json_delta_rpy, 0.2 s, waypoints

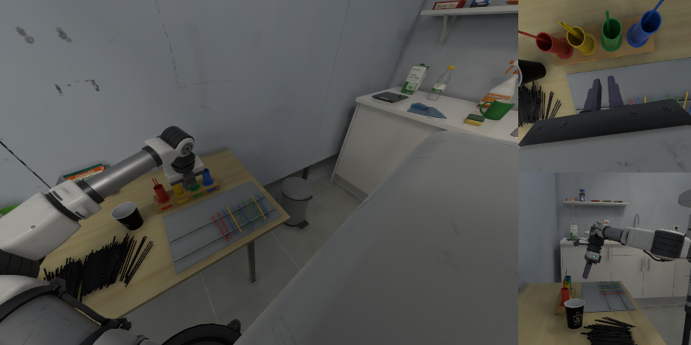R 745 -161 127, 30 -1 -95, -7 -100 -1, 13. Base. Camera 234 -56 569, 58 -50 -64, -66 -75 0

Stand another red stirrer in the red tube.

{"arm": {"position": {"x": -15.4, "y": -7.7, "z": -15.7}, "rotation": {"roll": 0.6, "pitch": 9.8, "yaw": 0.1}}, "base": {"forward": -0.1, "left": 0.1, "turn_left": 0.0}}
